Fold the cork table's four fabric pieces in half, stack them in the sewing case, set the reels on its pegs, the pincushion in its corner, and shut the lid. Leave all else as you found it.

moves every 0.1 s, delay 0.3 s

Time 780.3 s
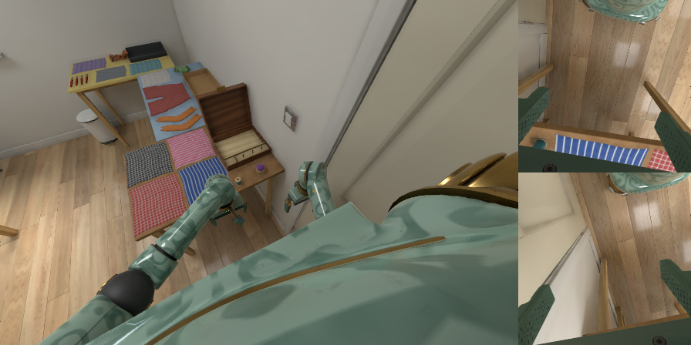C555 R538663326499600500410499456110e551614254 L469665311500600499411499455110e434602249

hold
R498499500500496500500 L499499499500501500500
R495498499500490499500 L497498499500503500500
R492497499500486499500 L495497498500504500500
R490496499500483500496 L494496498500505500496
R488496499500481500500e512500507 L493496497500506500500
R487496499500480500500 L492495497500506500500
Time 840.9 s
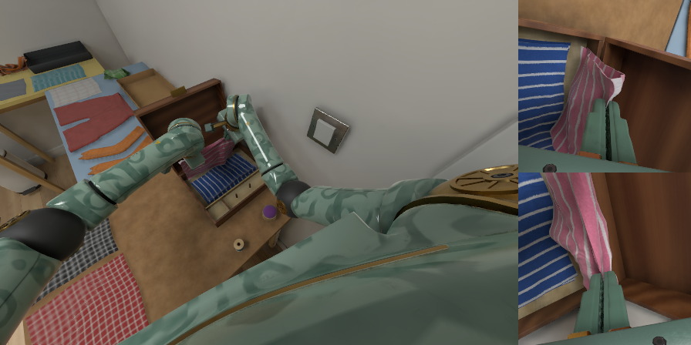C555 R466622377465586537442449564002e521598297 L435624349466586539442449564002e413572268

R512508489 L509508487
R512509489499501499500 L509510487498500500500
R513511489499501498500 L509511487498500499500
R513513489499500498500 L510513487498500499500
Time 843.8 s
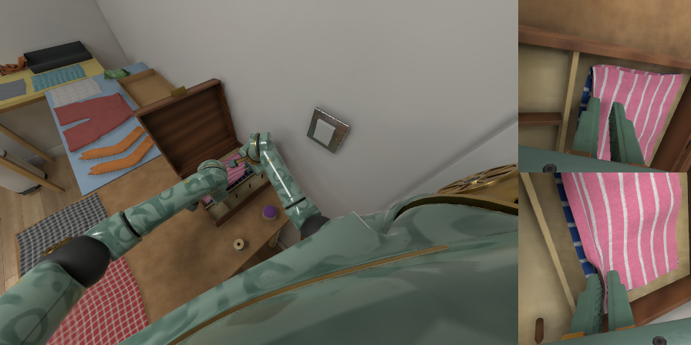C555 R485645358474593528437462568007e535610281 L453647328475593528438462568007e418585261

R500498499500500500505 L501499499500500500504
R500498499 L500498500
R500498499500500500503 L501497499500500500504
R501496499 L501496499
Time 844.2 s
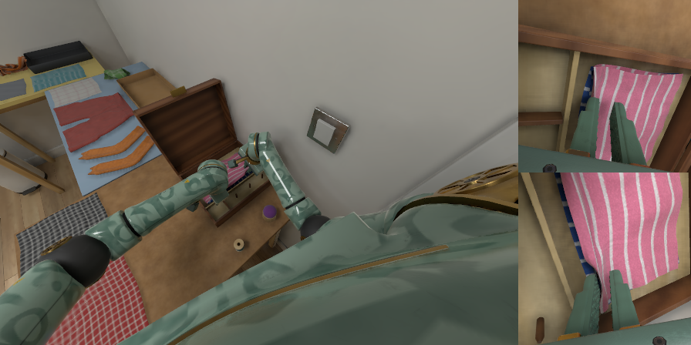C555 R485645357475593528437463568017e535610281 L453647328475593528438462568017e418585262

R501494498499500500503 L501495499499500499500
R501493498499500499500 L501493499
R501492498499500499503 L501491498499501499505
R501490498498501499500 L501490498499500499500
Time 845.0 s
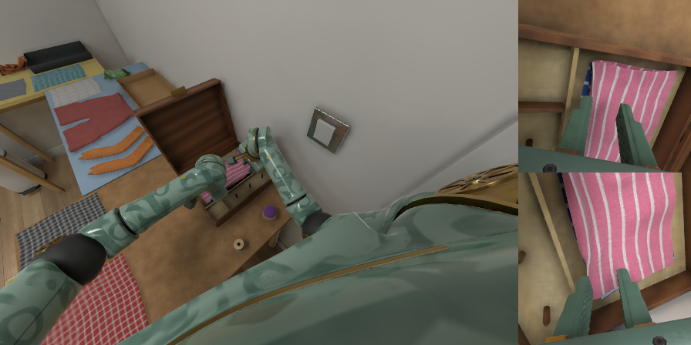C555 R486640356477594526437465570026e536609283 L454641327477594526437465569029e416584262

R498483492497502497500 L496484494496502498505
R498483491496503497500 L495482494496503497500
R497481490496503497505 L495482493496503496500
R496480488496503496500 L494480492496503497500
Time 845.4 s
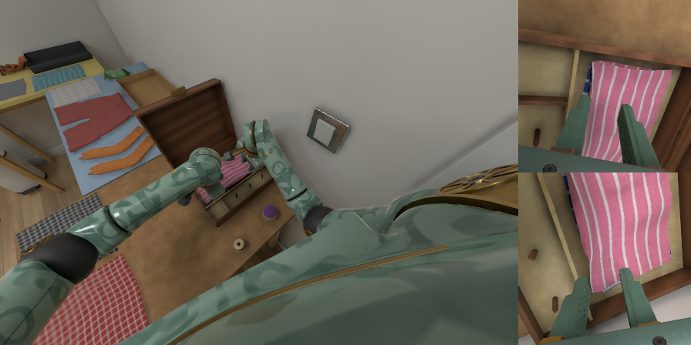C555 R486634354480595523437470572031e538608287 L454636326480595523437470572034e414582262

R497482490496503497500 L495482493496503497500
R499491494 L497491496
R500498498 L499498499499500500503
hold
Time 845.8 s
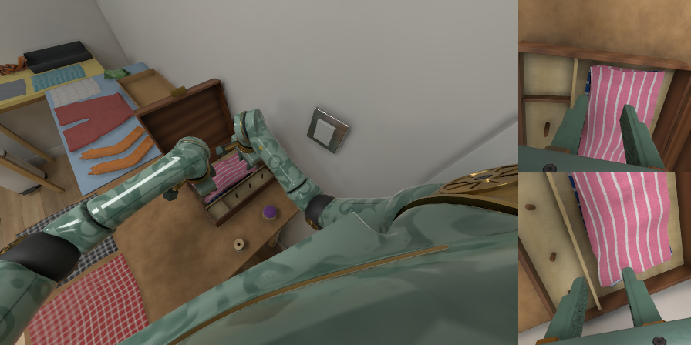C555 R484626349487597518439477576036e539606293 L451627323486597518439477576034e409578262

hold
hold
hold
hold
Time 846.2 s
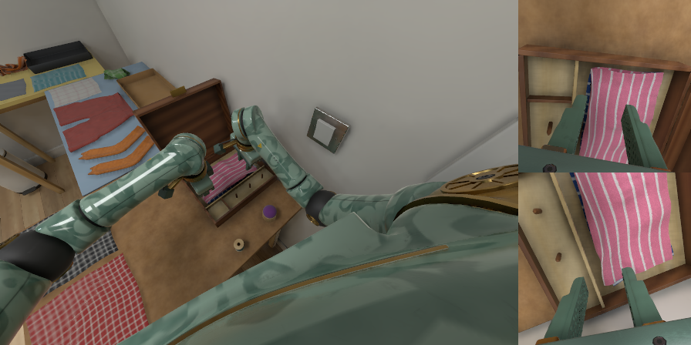C555 R484625348487598517440479577036e540604296 L451626322487598516439479577037e407577262

hold
B499503502
B497509505
B494517509
B492525513
L499499498 B490532517
B488537520
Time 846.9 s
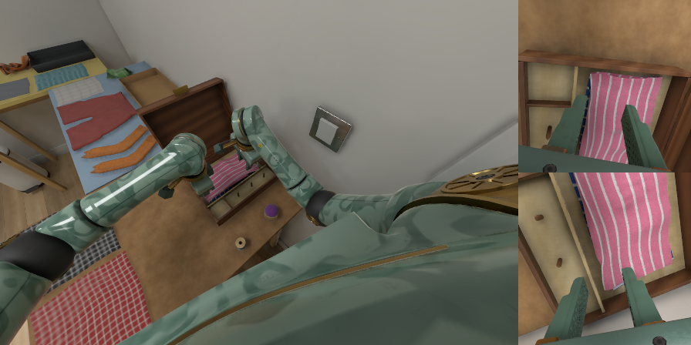C555 R484625348487598517440479577036e540604296 L450626322487598516439479577037e408577262

B486542522
B485545524
B484548526
B483549526
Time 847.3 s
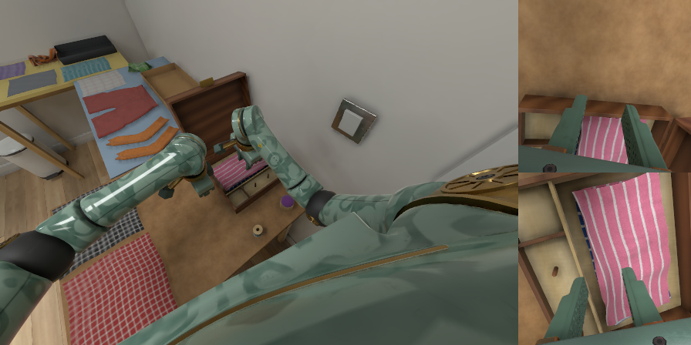C555 R484625348487598517440479577036e542604297 L451626322487598516439479577037e409577264

B483548526
B484546525
B485544524
B487540521
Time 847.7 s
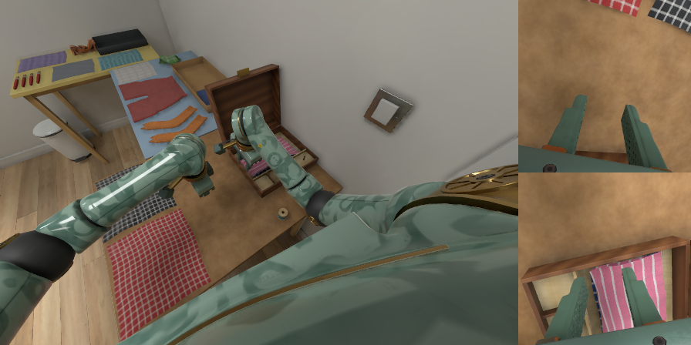C555 R484625348487598517440479577036e540604296 L451626322487598516439479577037e408577262

B489535519
B491529516
B493522512
B495514507
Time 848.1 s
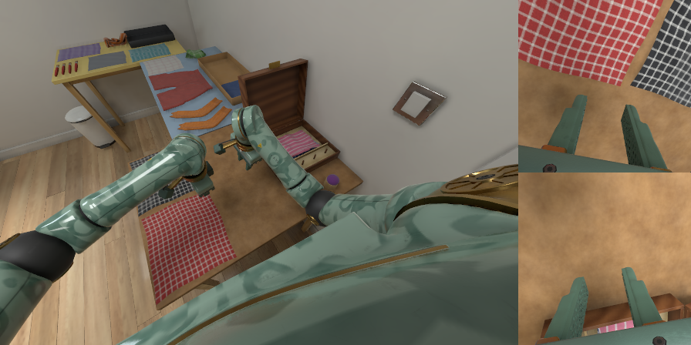C555 R484625348487598517440479577036e542605297 L451626322487598516439479577037e409577264

B498506503
hold
hold
hold
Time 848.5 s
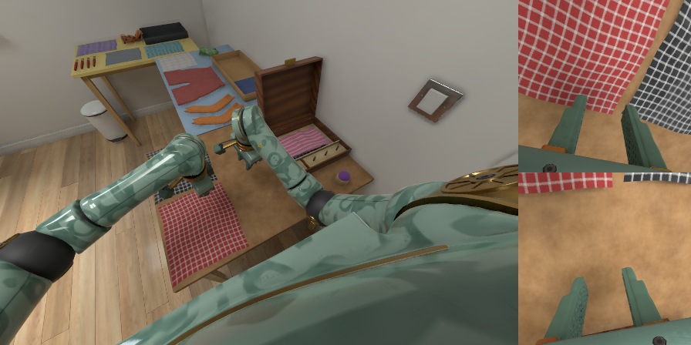C555 R484625348487598517440479577036e540605296 L451626322487598517439479577037e408577262

hold
hold
hold
R495502491499501499500 L494502492499501499500
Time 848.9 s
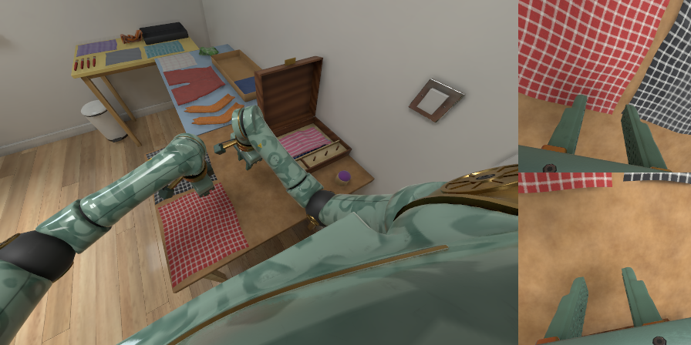C555 R484625348487598517440479577036e540604296 L451626322487598516439479577037e407577262

R490504481498503498500 L488505484498503498500
R488505477497503498500 L484506481497503498500
R488506478497503498500 L485506482497503498500
R489506479497503498500 L486506482497503498500
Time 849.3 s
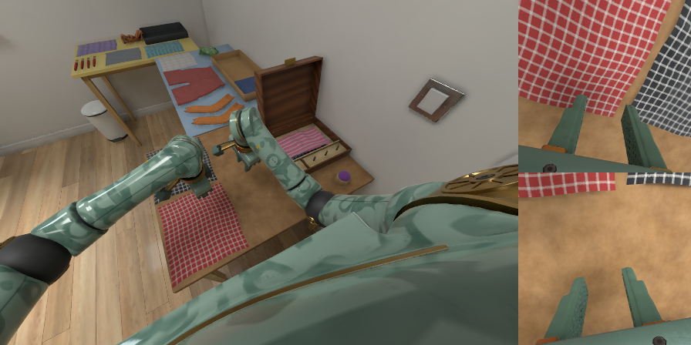C555 R483626345488598516440480578036e539605295 L449627320488598515440480578037e406577260

R489506478497503498500 L486506482497503498500
R488506477497503498500 L485506482497503498500
R488505478497503498500 L486506482497503498500
R489505479497503499500 L486505482497503499500
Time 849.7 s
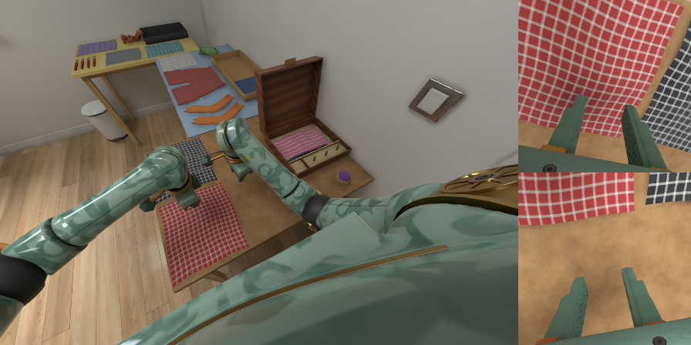C555 R478628336492599512444486581036e537605293 L442630312492599512443486581037e399579253

R489506478497503499500 L486505483497503499500
R488506478497503498500 L486506482497503498500
R487505478497503498500 L486506482497503498500
R488505479497503498500 L486506482496503498500
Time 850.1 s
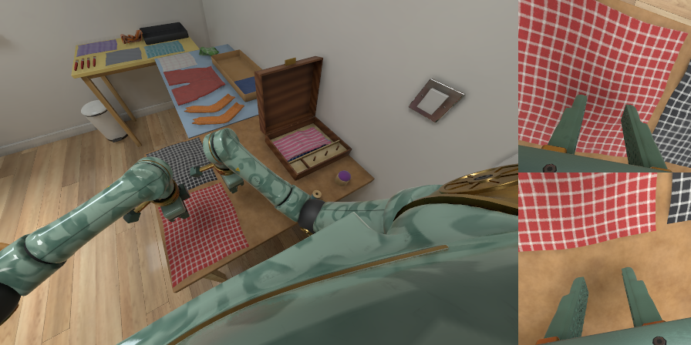C555 R473631327495600508447491585036e534606290 L436632304495600508447491584037e392579246

R489505478497503499500 L486506483496503498500
R489506478497503499500 L486506483497503499500
R489505480497503499500 L487505483497503499500
R493503488498502499500 L492503490
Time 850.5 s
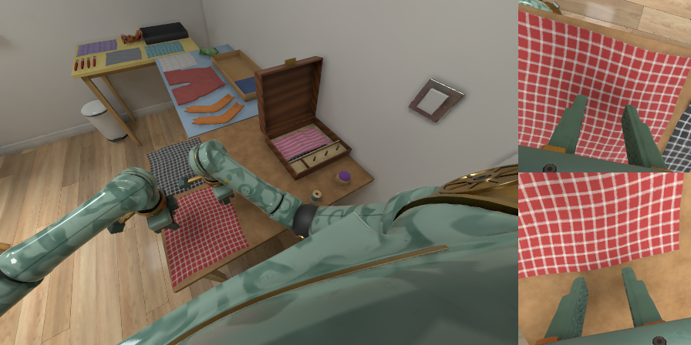C555 R467634316499600503452497588036e529606286 L429635295499600502452497587037e386579237

L498501497
R501500500
R501499500
R500500499 L500500499
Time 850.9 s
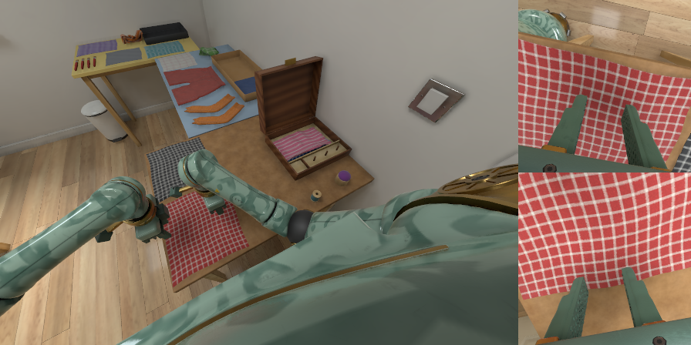C555 R463636310500600500454500589036e526606283 L426637291500600500454500589037e384579232

R500503500 L500503499
R501508500 L501508499
R501511499e500503491 L501511500
R501513498e503503494 L501513500
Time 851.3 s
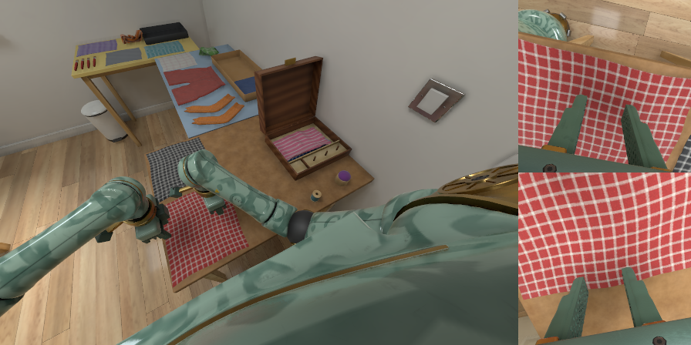C555 R463636310500600500454500589036e526606283 L426637291500600500454500589037e384579232

R501516499e504502496 L502516499
R501517499500499500500e504502496 L502517499
R501517499e505502497 L502517499
R501517499e505502498 L502517499
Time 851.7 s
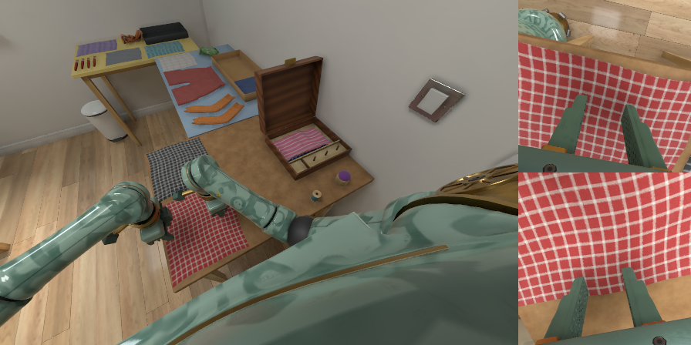C555 R464642310500600500454500589036e526607279 L426644291500600500454500589037e386582231

R501516499e503502496 L501516499
R501514499e503502496 L501514499
R501512499e502502497 L501511500
R501509499 L502509499
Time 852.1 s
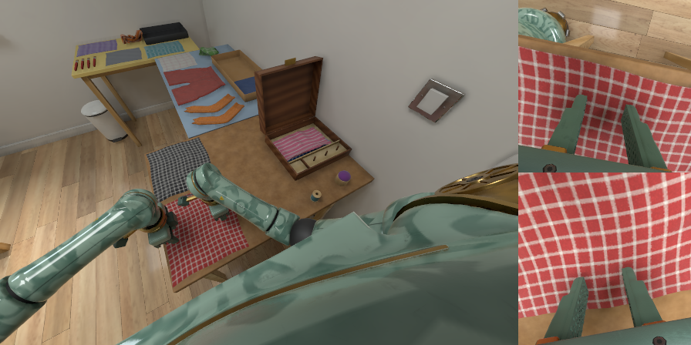C555 R464649310500600500454500589036e528608278 L427651290500600500454500589037e388585231

R500505499 L501505499500499500500
hold
L500502500500500500497
R500502500500500500492 L501502500500500500490
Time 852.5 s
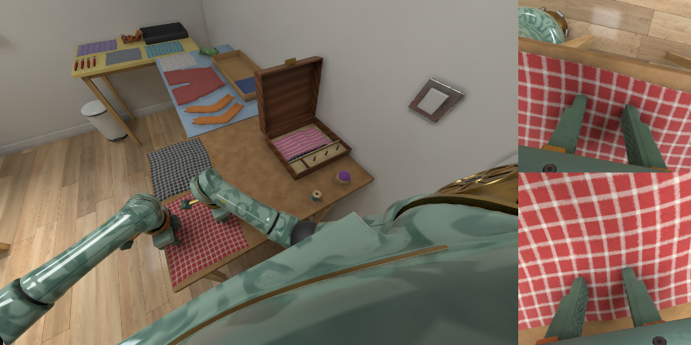C555 R464653310500600500454500589036e528609277 L427655290500600500454500589037e389587230

L500502500500500500494
L500502500500500500503
hold
R500502500500500500495 L500502499500500500493
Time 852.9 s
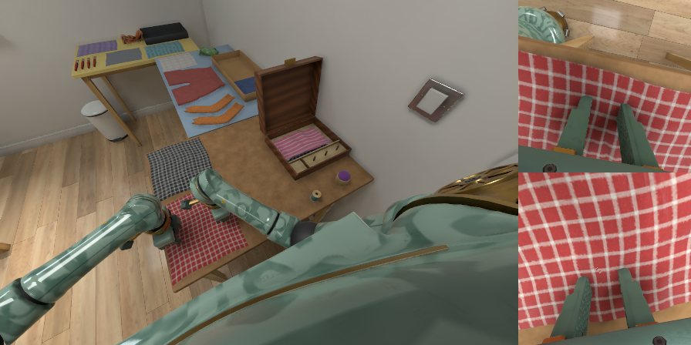C555 R464653310500600500454500589029e528609277 L427655290500600500454500589028e389587231

hold
L500502500500500500490
hold
L500502500500500500509
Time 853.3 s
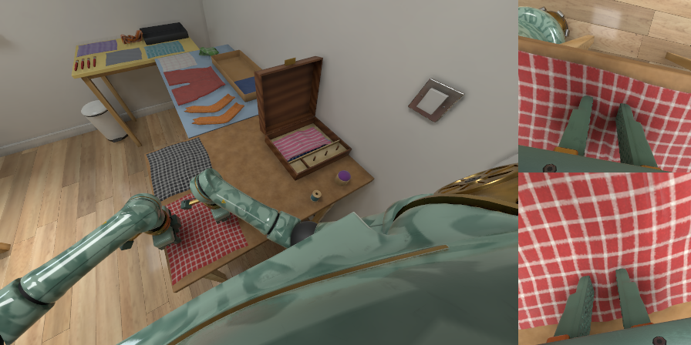C555 R464653310500600500454500589024e528609277 L427655290500600500454500589024e389587230

hold
hold
hold
R500502500500500500494 L500502500500500500493
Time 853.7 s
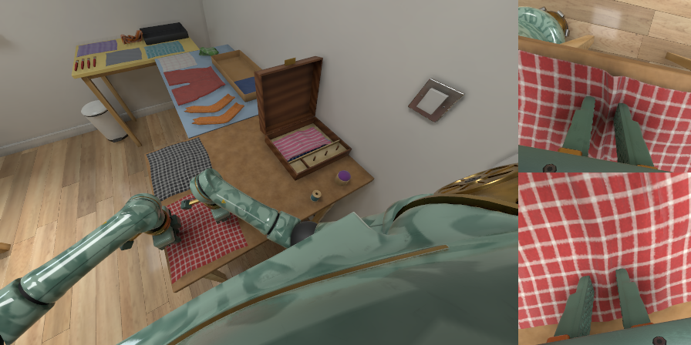C555 R464653310500600500454500589024e528609277 L427655290500600500454500589025e389587230

hold
hold
hold
R500502500500500500495 L499502500500499500495
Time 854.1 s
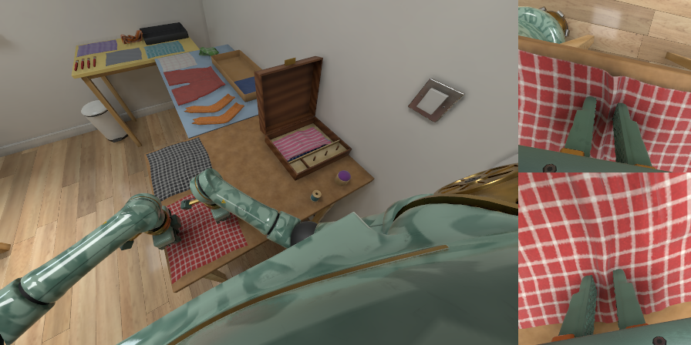C555 R464653310500600500454500589019e528609277 L427655290500600500454500589019e389587230

hold
L500502500500500500500
R501502500500499500495 L500502500500500500495
hold
hold
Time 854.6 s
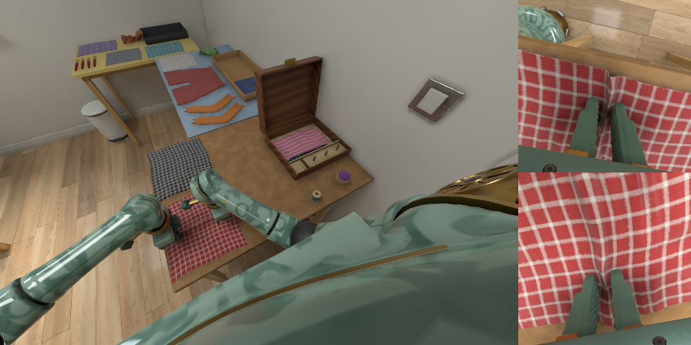C555 R464653310500600500454500589014e528609277 L427655290500600500453500588014e389587230

R500502501500500499497 L499502500500500500497
hold
R501502500500500500504 L500502499500500500504
R501502500500500500495 L500502499500500500495
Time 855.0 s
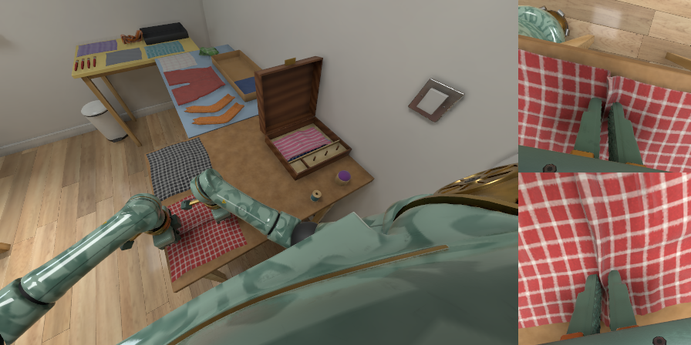C555 R464653310499600500453500588004e528609277 L427655290500600500453500588003e389587230

hold
hold
hold
hold
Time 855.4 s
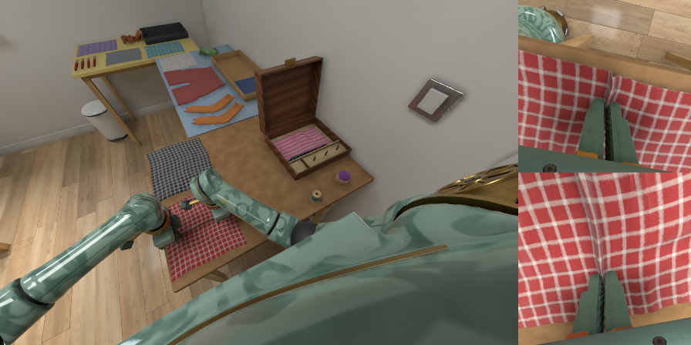C555 R464653310500600500453500588002e528609277 L427655290500600500453500588002e389587230

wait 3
R500496501 L500496499500500500500
R500490501501500500500 L500490499
R500485501502500501500 L499485501501500501500
R500484500502500501500 L499483501502500501500
R500483501502500501500 L500483500502500501500
R499483502502500501500 L499483501502500501500e497497498
